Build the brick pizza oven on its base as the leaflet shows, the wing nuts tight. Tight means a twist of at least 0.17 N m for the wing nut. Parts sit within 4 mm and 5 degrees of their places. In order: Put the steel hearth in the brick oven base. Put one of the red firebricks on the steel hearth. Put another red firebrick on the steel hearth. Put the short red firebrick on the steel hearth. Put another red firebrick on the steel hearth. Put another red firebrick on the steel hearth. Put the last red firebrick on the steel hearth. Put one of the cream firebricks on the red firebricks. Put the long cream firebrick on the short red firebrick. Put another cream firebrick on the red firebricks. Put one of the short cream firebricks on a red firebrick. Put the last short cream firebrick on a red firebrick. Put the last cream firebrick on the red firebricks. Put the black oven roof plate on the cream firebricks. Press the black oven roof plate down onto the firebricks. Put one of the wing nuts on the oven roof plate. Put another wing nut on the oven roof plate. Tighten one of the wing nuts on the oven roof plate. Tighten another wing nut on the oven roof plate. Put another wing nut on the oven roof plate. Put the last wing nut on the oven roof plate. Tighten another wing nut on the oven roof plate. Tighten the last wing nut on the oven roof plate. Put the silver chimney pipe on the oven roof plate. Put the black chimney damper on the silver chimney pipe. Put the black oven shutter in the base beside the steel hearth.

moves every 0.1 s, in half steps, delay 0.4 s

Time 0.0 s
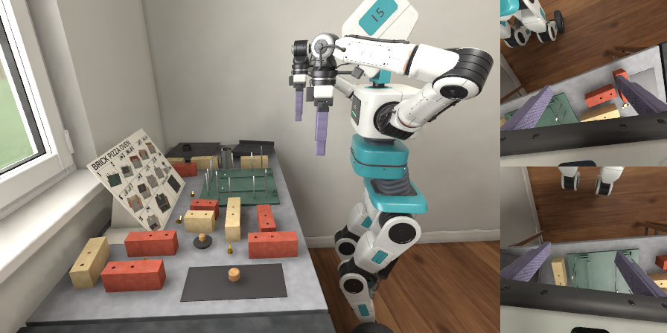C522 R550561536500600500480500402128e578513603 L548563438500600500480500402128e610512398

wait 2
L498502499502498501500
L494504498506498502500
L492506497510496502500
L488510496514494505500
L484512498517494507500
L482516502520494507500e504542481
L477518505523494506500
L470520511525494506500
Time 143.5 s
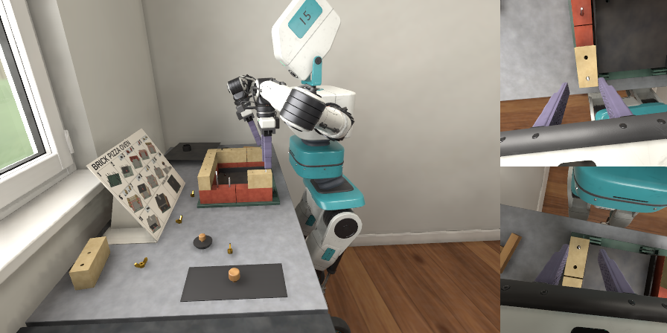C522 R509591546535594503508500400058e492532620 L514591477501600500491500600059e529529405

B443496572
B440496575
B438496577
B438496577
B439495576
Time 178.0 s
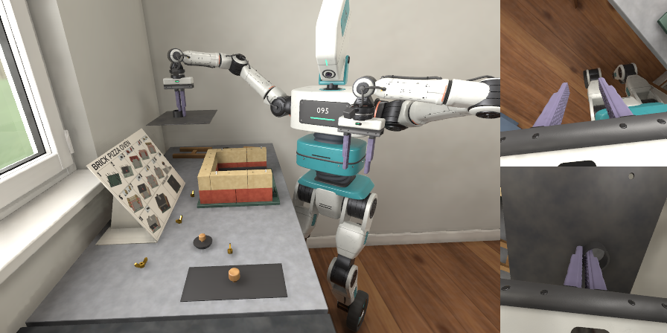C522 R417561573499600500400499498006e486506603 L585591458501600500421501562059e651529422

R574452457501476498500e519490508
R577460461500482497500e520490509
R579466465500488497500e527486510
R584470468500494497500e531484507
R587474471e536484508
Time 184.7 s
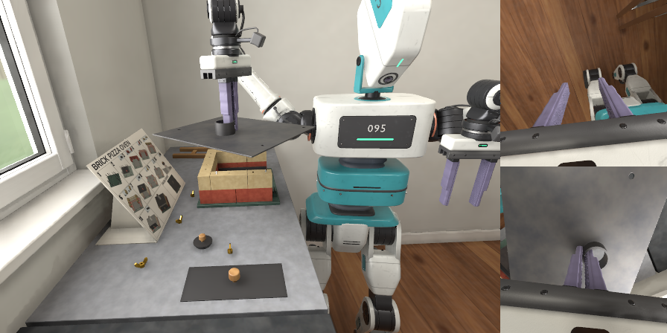C522 R485543419500600500438500422006e482497491 L627591399501600501401500515059e702529399

B504500421
R506486502 B504500420
B505500420
B505500422
B505499425
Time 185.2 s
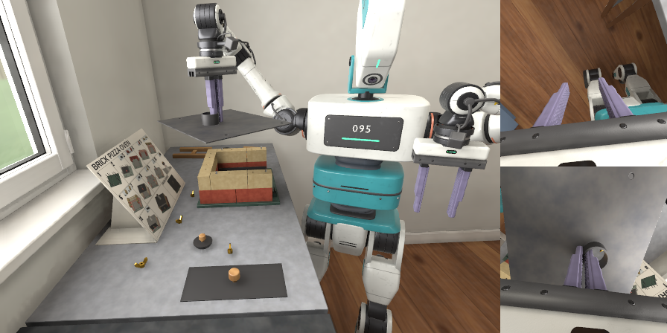C522 R473543448500600500419500442006e490497518 L604591389501600500409501542059e677529370

B504499429
B504500433
B504500438
B503500445
B503500453
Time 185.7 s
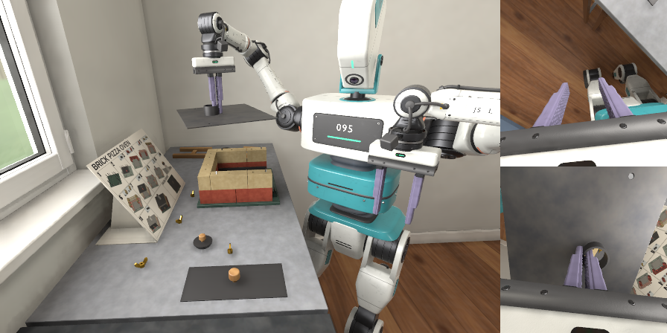C522 R471543482500600500405500469006e508497544 L578591387501600500426501567059e641529347

B502500461
B502500469
R502486497 B501500477
L504500498 B501500487
R502486497
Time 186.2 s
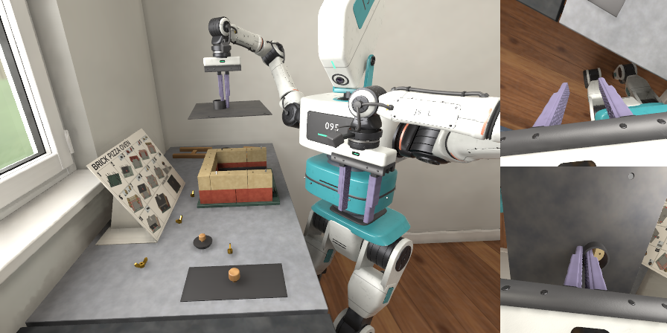C522 R475543508500600500400500491006e525497560 L559591391501600500443501582059e611529337

hold
hold
hold
R501494498
R499506494
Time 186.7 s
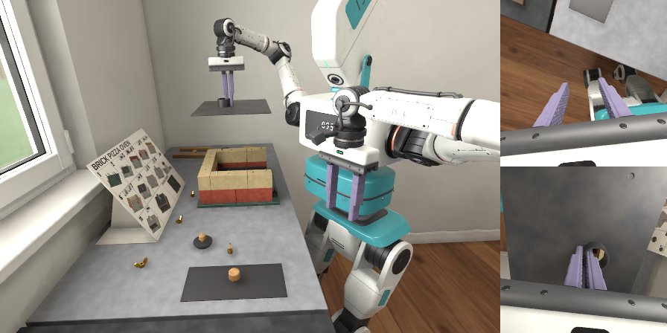C522 R478543516500600500400500499006e532497563 L553591393501600500449501586059e601529335

R497522490
R494538488
R489552485
R488560482
R488562479
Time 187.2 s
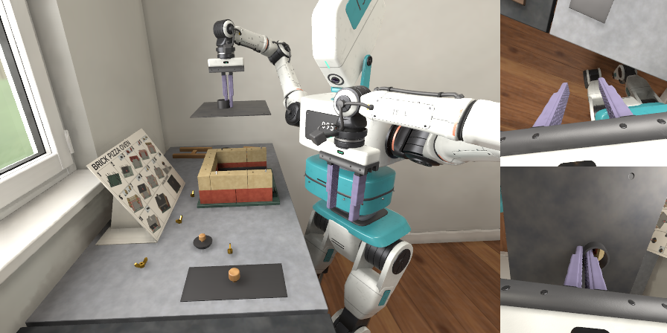C522 R478545515500600500400500498006e531497564 L553591393501600500449500586059e601529335

R491564479500498497500
R492564480e472508498
R494564484e473508496
R497560490e477510498
R502554497e483512503
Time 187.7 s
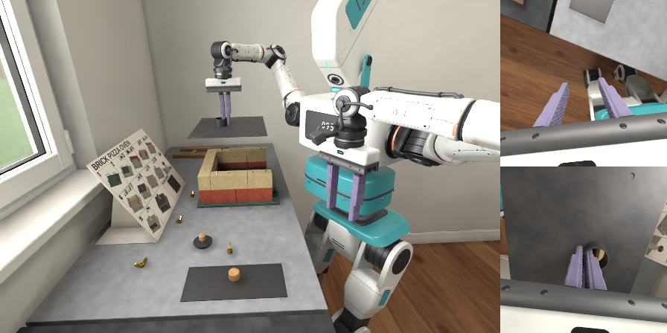C522 R474563511500600501400500499006e525501565 L553591393501600500449500586059e601529335

R512540511e498514513
R523528523e514516522
R528514530e524514525
R529504528e528512522
R519498521e521506515
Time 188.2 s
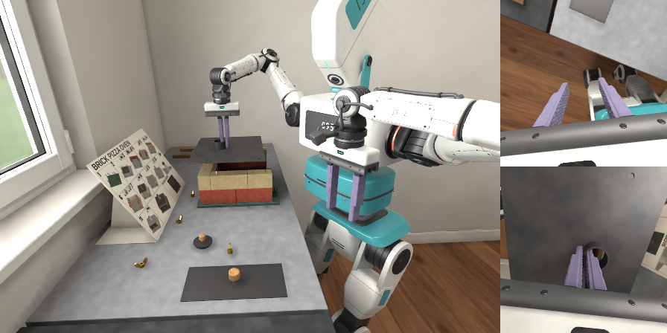C522 R472584507500600500400500498006e518504565 L553591393501600500449500586059e601529335

R512496511e511500505
R505492503e504498501
Re503498500
hold
hold
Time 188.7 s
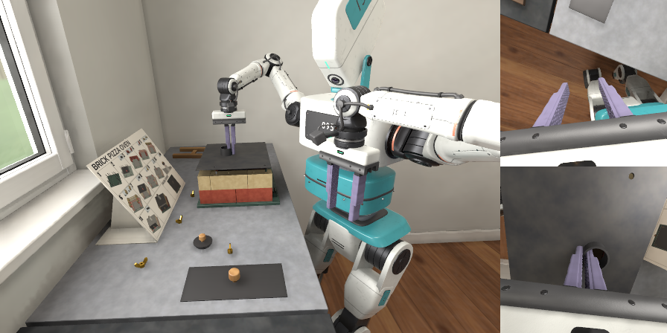C522 R478592514500600500400500498006e524509571 L553591393501600500449500586059e601529335

R503488500
R503494500
R504498501
R504496501
R503494500
R501494498498500499500
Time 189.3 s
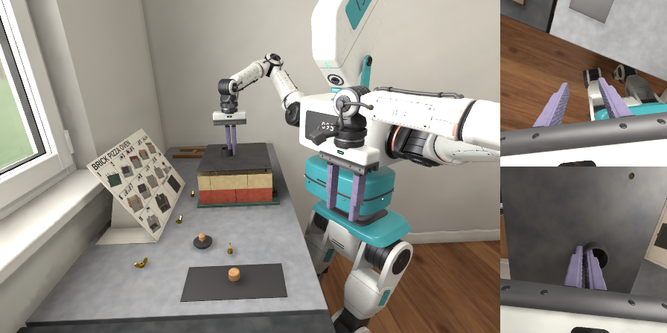C522 R478593514500600500400500498006e524509571 L553591393501600500449500586059e601529335

R501496498
R503496500
R504496501
R503494500
R501492498
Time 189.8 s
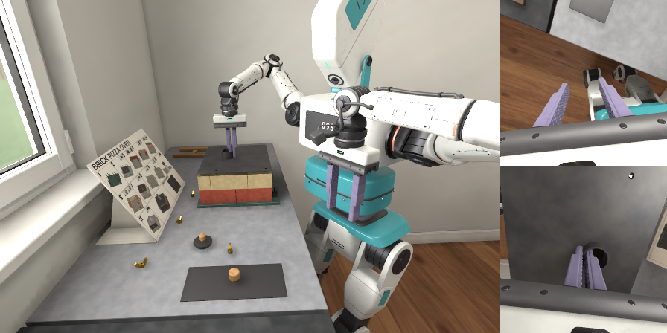C522 R478596514500600499400500498006e523509572 L553591393501600500449500586059e601529335

hold
hold
R503500500500500500514
R503500500500500500510
hold
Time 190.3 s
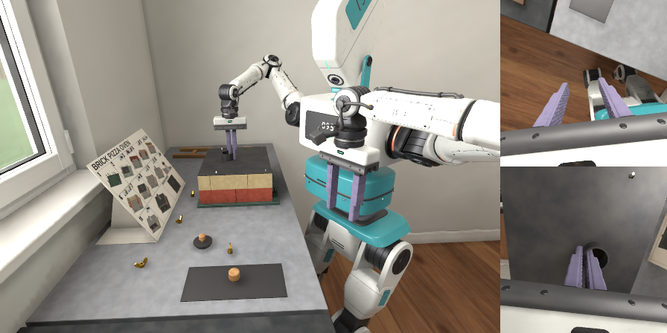C522 R478598515500600500400500498006e523510572 L553591393501600500449500586059e601529335

hold
hold
hold
hold
hold
hold
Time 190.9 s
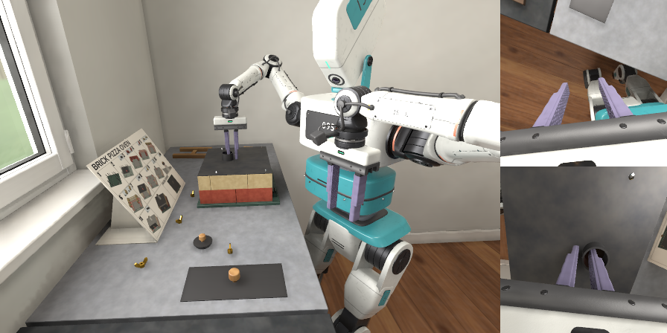C522 R478597514500600500400500498020e522510572 L553591392501600500449500586059e601529335

hold
hold
R499500502
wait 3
R498500499
R498500499497500500500
R496500499496502499500
R494500498493504500500e500514510
R491502496491508499500e498524516
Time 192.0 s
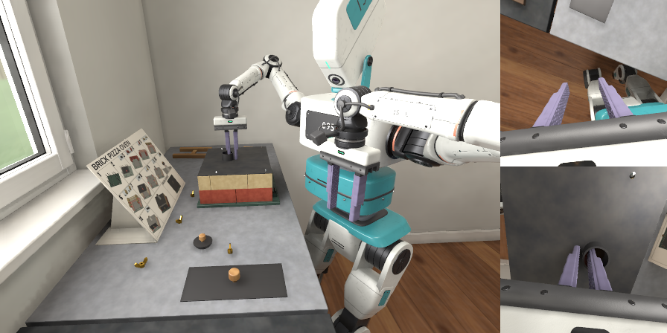C522 R478598515500600500400500498016e523510572 L553591392501600500449500586059e601529335

R488502496488508499500e498534520
R485504494485508497500e497542525
R478506489482510497500e493550524
R472510485481510496500e488558524
R465514477479510495500e481566521
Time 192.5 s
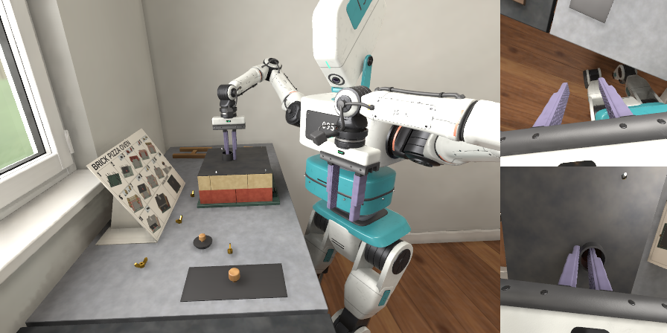C522 R477598514501600494400501502017e523513574 L553591393501600500449500586059e601529335

R457520467476508495500e471576516
R448526456473508496500e465582512
R442530444472506495500e456584503
R488506499503498500500e504488498 B500500500
Re515460496
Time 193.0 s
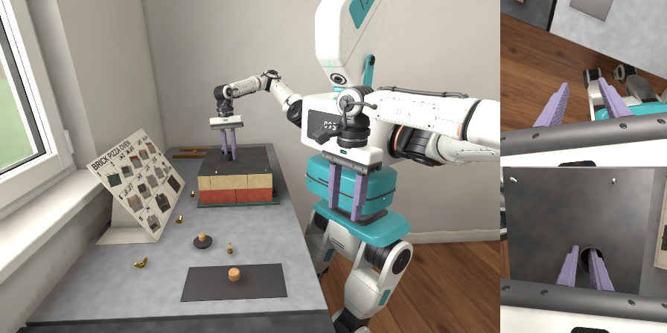C522 R476598512507597478401509509021e521527581 L555591393500600500449500586059e601529335

R484508498501496506504
R482506495
hold
R482506497500498503497
R483506500502496504500
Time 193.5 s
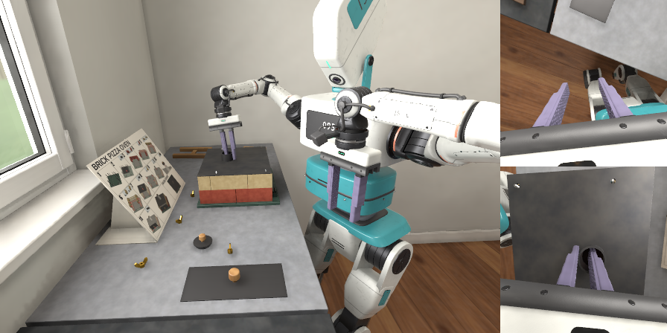C522 R477598511512597478402514511019e520532582 L554591392501600500449500586059e601529335

R489504502505494506500
R491504506510492510500
R488504506514492512500
R489502509516490512500
R490502510516490512500
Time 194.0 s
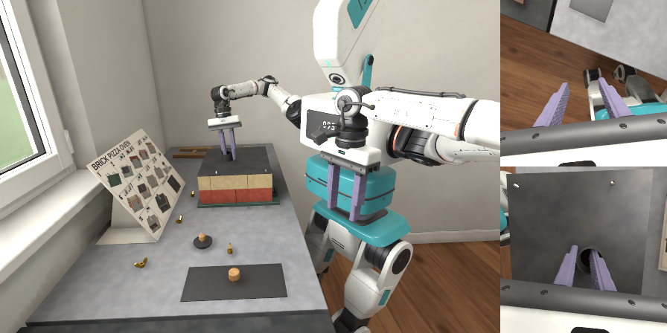C522 R476598511511597477401513509023e519533582 L554591393500600500449500586059e601529335

R493500510515490510500
R493498510513492509500
R494498508511494508504
R495498507508496506500
hold
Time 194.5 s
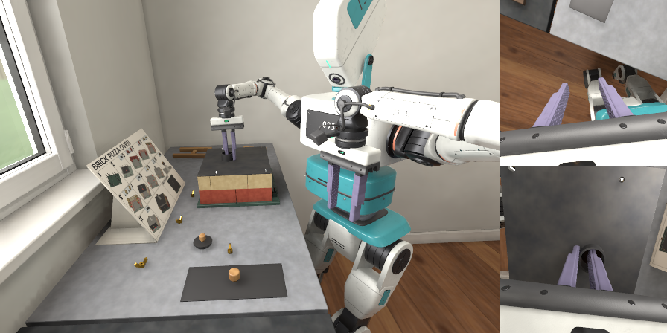C522 R476598513503600492400503501017e516534581 L553591393501600500449500586059e601529335

R499500502500500500497
hold
hold
hold
hold
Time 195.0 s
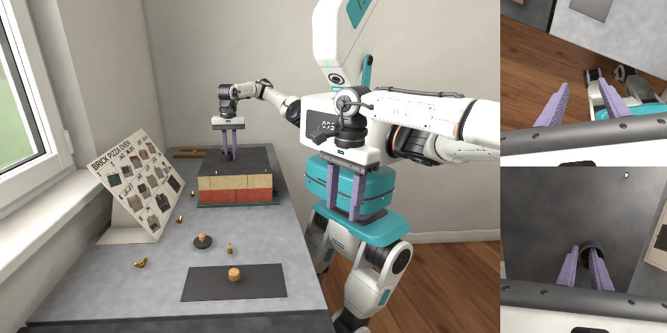C522 R476597514499600498400499498021e513536580 L553591393501600500449500586059e601529335

hold
R497494500
R498486499
R498476499
R499464502
R499454502e500490497
R499448502e505472493
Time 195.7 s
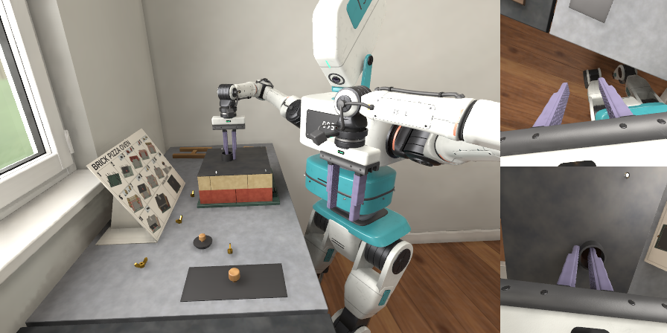C522 R476597514499600498400499498018e514536580 L553591393501600500449500586059e601529335

R500454500e505472493
R501468498
R500484500
hold
R500500500
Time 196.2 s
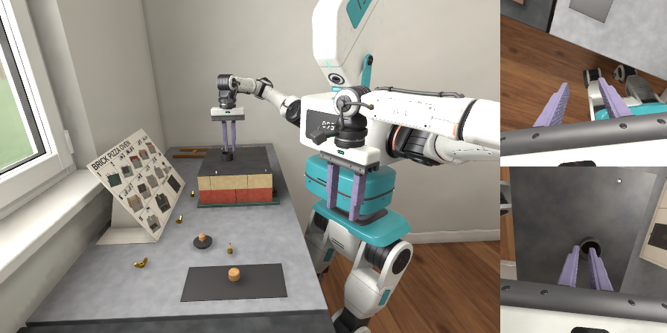C522 R476587514499600498400499498018e513534580 L553591393501600500449500586059e601529335

hold
R500498500
R500488500e504488498
R500476500e512468494
R500460500e520450489
R500448500
R501454498
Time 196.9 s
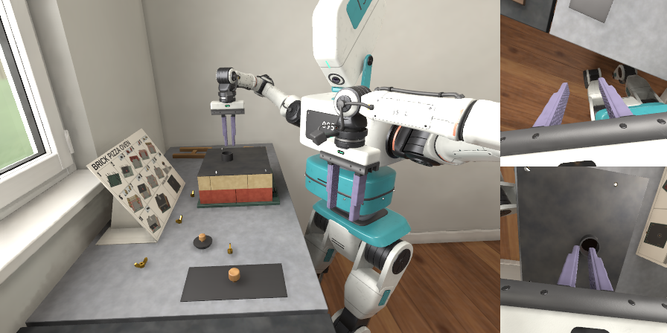C522 R476582514499600498400499498018e513531579 L553591393501600500449500586059e601529335

R501470498500498500500
R500486500
hold
hold
hold
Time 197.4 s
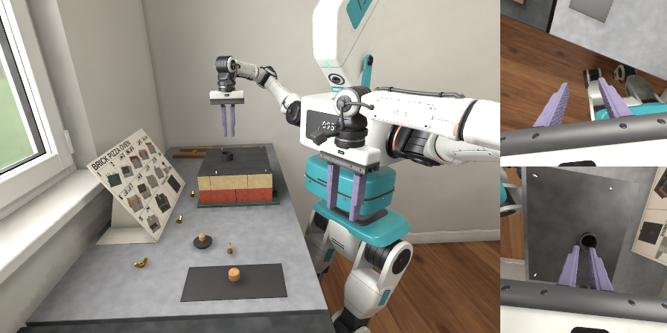C522 R476572514499600498400499498018e517521577 L553591393501600500449500586059e601529335

R500500500
hold
R497500500498502499500
R494502501496504499500
R493504503491504499500
R492504501490506498500
R488506499486508495500
R485510497483508496500
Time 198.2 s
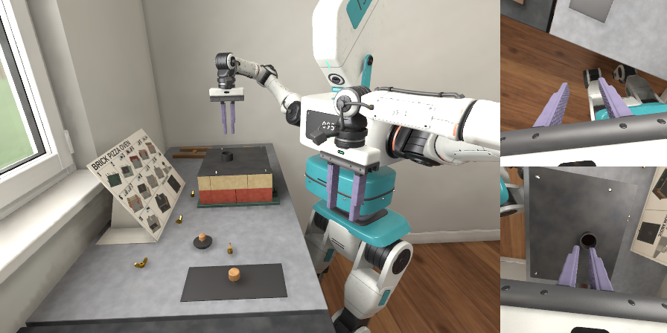C522 R476570514499600498400499497018e517520576 L553591393501600500449500586059e601529335

R482514495482508495500
R480516491480508493500e486550510
R479516485480508491500e478554504
R477518477478506489500e471560499
R476520468478504489500e466560493
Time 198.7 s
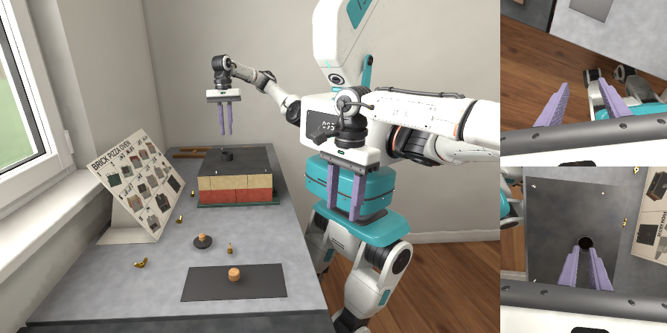C522 R473572514502599486400502503018e516529579 L553591393501600500449500586059e601529335

R476520458480500491500e458556487
R476518451483498490500e451554475
R475516441485496490500e445548466
R477516435488492489500e443538460 Le500498500
R479512429491490491500e440524453
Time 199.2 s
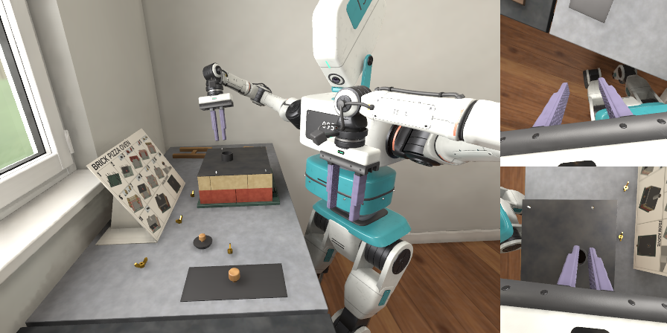C522 R467576509509593466401513508018e510544580 L553591393501600500449500586059e601529335

R483506424496488495500e439514445
R487504422501486496500e441502438
R487502425506486499500e443486435
R488500430510488502500e448476434
R489494436514488505500e457466433 Le502500501
